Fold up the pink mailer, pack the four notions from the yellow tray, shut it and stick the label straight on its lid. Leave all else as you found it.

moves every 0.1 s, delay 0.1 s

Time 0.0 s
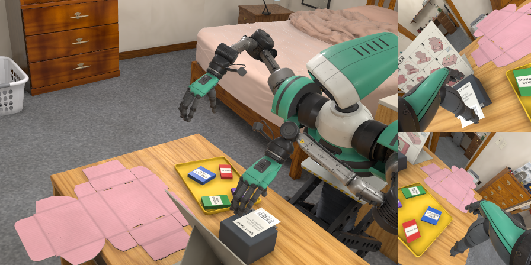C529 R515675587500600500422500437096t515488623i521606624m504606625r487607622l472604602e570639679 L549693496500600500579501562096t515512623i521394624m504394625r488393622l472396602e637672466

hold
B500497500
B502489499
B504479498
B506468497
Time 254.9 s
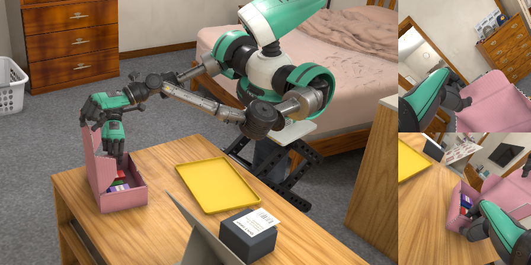C529 R447714569504596472521472406000t514536624i517555624m506548563r490543556l478542551e481688674 L431661532453586479578552535009t515472624i515438626m506457574r490460566l479461560e555655544

L497503498500500501500t500496500i501506500
Lt500495500i500506500
Lt500495500i501506500
L497504498500500500500t500495500i501506499
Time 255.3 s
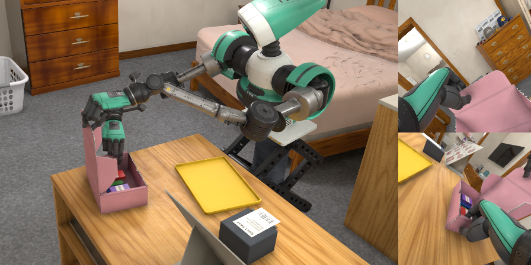C529 R447714569504596472521472406000t514536624i517555624m506548563r490543556l478542551e481688674 L432660532452585479578553534001t515466625i516444626m506457575r490460566l479461560e555655543

Lt500498499
Lt500492497i501510496m500500498r500500498l500500499
Lt501487495i502513495m500500497r500500497l500500497
Lt501484495i502513495m500500497r500500497l501500497
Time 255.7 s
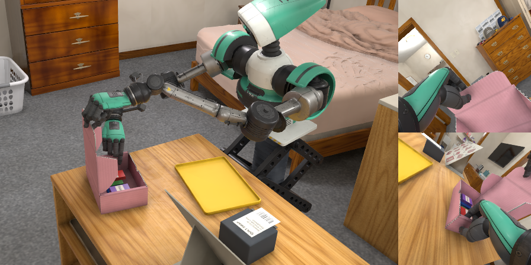C529 R447714569504596472521472406000t514536624i517555624m506548563r490543556l478542551e481688674 L432660532451585478577553534000t515465624i517449625m506457573r490460565l479461559e556656543

Lm500500497r500500497
Lm500500497r500500497l501499498
L503505500497500505500t502486495m500500497r500500497l501500498
L512507504494499511500m500500497r500500497l500500498
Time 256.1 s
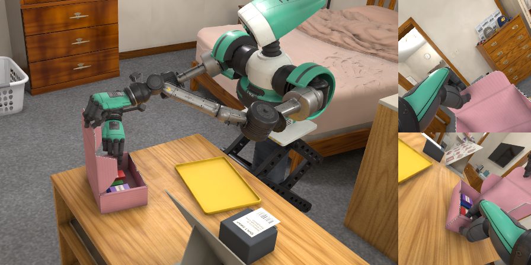C529 R447714569504596472521472406000t514536624i517555624m506548563r490543556l478542551e481688674 L432660532451585478577553534000t515464624i517449625m506457569r490460561l479460556e556656543

L516509505492499515500m500500497r500500497l500500498
L512511504492500516500
L507512503493501516500m500500497r500499498l500499498
L505514502493500516500
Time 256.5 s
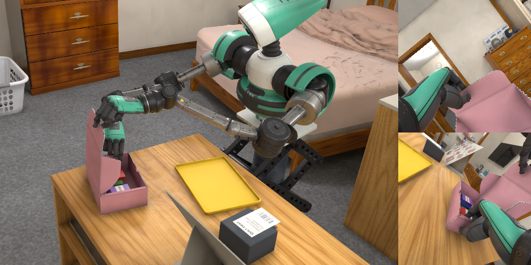C529 R448714569504596472521472406000t514536624i517555624m506548563r490543556l478542551e481688674 L438661534435570470564572528000t516464624i517448625m506456566r490460558l479460553e565665537

L505516501493500515500
L504519501493500514500m500499498r500499499l500499499
L502521500493500513500e511530507
L501521499494500513500e509529510
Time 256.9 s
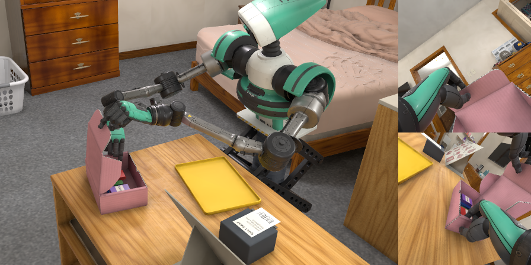C529 R448714569504596472521472406000t514536624i517555624m506548563r490543556l478542551e481688674 L442664536422551465547586521000t516461623i516447626m506456563r490459557l478459552e571677536

L501524499493500515500t501491497i503514494r499499499e508533514
L501530499492499517500e507537519
L498535497493499515500
L493536496495500511500t500496499i501516494r500499499
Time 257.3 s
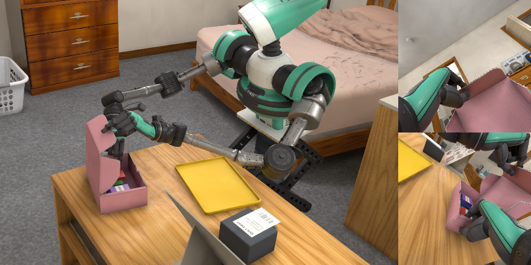C529 R448714569504596472521472406000t514536624i517555624m506548563r490543556l478542551e481688674 L444670537413529461527596512000t517457622i518445626m506455563r490458556l478458551e575689541

L492528496496500506500t500498500i500507498
L494517497498500502500t500498499i499500500r500501500
Lt500498499i500499500r500501500
L496508498t500497498i500503499
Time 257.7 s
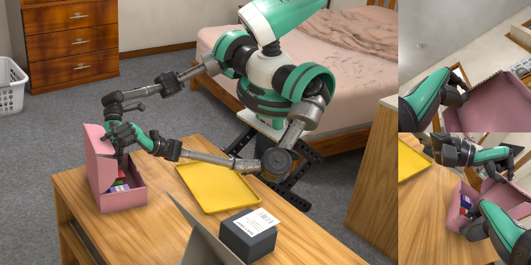C529 R448714569504596472521472406000t514536624i517555624m506548563r490543556l478542551e481688674 L443677537411520460518598508000t517460623i518441627m506455563r490458556l478458551e574695545

L507507503502500497500t500499499i501504499
L523506510504500493500
L526495510505500489500t500507501i500498498m500500501r500500501l500500501
L516481506507500486500t499518502i498488498m500501506r500501502l501502503e516486481
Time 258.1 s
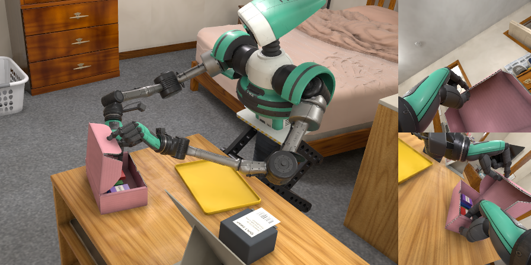C529 R448714569504596472521472406000t514536624i517555624m506548563r490543556l478542551e481688674 L450677539412526460524597511000t517459622i518439628m506455563r490458556l478458551e579697544

L506472502507501484500t499524501i498483496m500502507r500501506l501503503
L503470502508501483500t499519501i497482496m500501507r500501504l501502504
L496469497508501483500t499509500i498490498m500500506l500500505
L485468491508500483500i499499501r500499504
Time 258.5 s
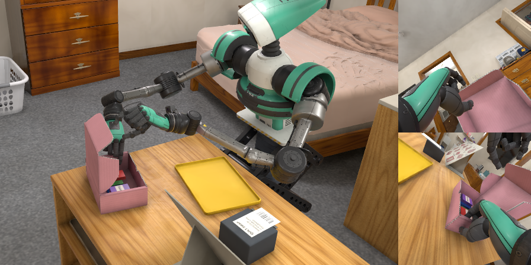C529 R448714569504596472521472406000t514536624i517555624m506548563r490543556l478542551e481688674 L454666541419547464543588520029t515483624i515421623m506457571r490460561l479461556e582688536

L475470486508500484500i500504502
L470473485508501484500i500504502l500500501e470456499
L465483483507501486500r500500502e468460506
L459495480506500488500r500501501e465467514
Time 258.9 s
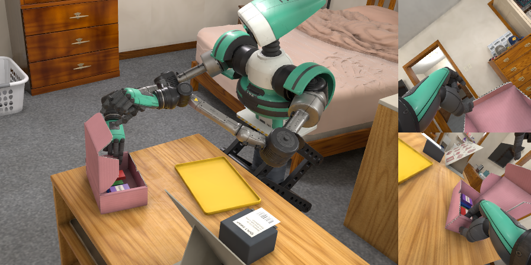C529 R448714569504596472521472406000t514536624i517555624m506548563r490543556l478542551e481688674 L446654536432567469561574527029t515484624i515423625m506457574r490459565l478461559e572672534

L466503483505500492500r500501501l501500501
L481505491
hold
hold
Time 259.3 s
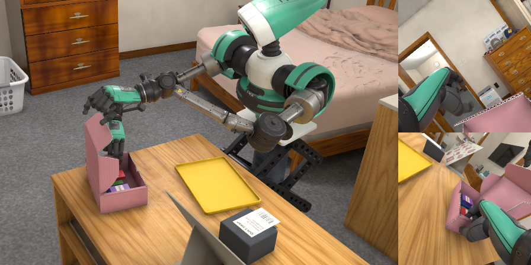C529 R448714569504596472521472406000t514536624i517555624m506548563r490543556l478542551e481688674 L436653533439574473568567530029t515484624i515423626m506457574r490460566l479461560e562662539

hold
L496504497
hold
L496503497500500499500
Rt503514496i501489496 L495507497
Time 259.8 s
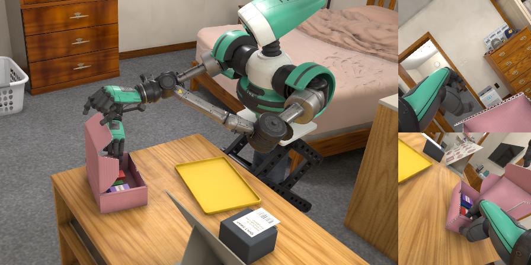C529 R448714569504596472521472406000t514536624i517555624m506548563r490543556l478542551e481688674 L436653532439574473568567530029t515484624i515423626m506457574r490460566l479461560e562662539

Rt502511497i500491497 L493518496501500497500
Rt502510497i500493497 L494529496503500495500
Rt502509498i500494498 L500529500505500491500
Rt502508498i501495498 L506525503506500488500i500502500
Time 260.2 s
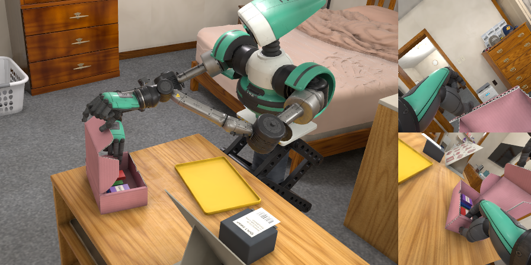C529 R448714569504596472521472406001t513535624i516555624m506548563r490543556l478542551e481688674 L436660532442577474571563532029t515483624i515423626m506457574r490460566l479461560e561664539

L504520502506500486500t500499501i500501500
L499519499506500486500
Rt502508498i500496499m500497500 L496518498507500486500t500502501
Rr500500501 L495518498507500486500t500502501i500501500
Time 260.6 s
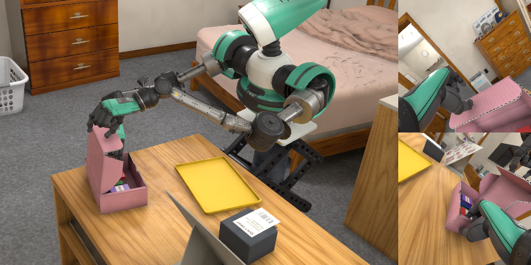C529 R448714569504596472521472406002t513535624i517555624m506548563r490543556l478542551e481688674 L439667533457588481581547536023t515479624i515424626m506457574r490460566l479461560e560662540

L494517498506500487500t500498500i500506499r500500499l500500499
R500526502t501505499i500497499m500499500 L494517497505500489500t501495499i501509499m500500497r500500497l500500497
R500522502t500501500i500499500m500500501r500500499 L494517497505500490500t501503500i500501500m500500501r500500501l500501500
R500517501t500499500i500501500 L494517497505500490500t501500501i500501501r500500501l500500501
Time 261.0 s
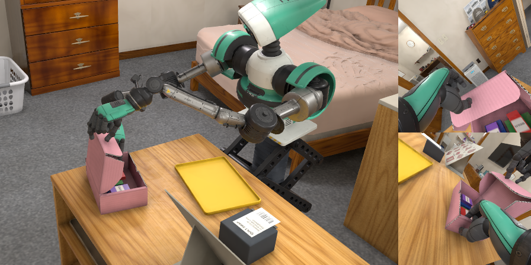C529 R448714569504596472521472406002t513534624i516555625m506548563r490543556l478542551e481688674 L439671533473596488587530539015t515473623i515430625m506457572r490460564l479461558e555658544

R500512501t500499500i500501500 L495518498505500490500t500501501i499503500
R500507501t501498500i500502500 L498518499504500490500i500505500
R500502501t501497500i500503500 L500516499504500490500t500499500i500504499m500499500
R500498501500501500500m500499501r500500501l500500501 L501514500504500491500t501495499i501507498m500500497r500500498l500500498
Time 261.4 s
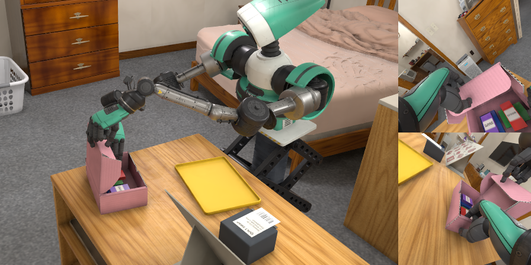C529 R448714569505596474521473406006t513532624i516558625m506548563r490543556l478542551e480687674 L439677534487599494591514540015t515474624i515431625m506457574r490460566l479461560e550655550

R500495502497506504500t500493500i499509500m500499502r500498503e499502517 L501510500t501494499r500500497l501500497
R501494503494511508500t501491500i499512501m500498504r500498506l501498505 L500506500501500498500i501505499m500500497r500500497
R503495504492514510500t501492500i499511501m500496506r500499504l500499503 Lm500500497r500500497l501499497
R502491503493514508500t501499500i499502500m500498505r500500502l501498505 Li500503500m500500497r500500497
